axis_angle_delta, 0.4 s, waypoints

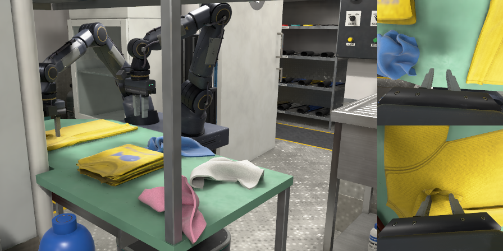R 567 -39 880, 0 0 -100, -100 8 0, 44. L 349 208 962, 0 -1 -100, 3 -100 1, 30. Base. Camera 1189 1248 1267, -70 -67 -26, -69 72 0

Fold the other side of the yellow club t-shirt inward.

right position: -0.3 -2.8 1.0; rotation: 0.00 0.03 1.00 2.1
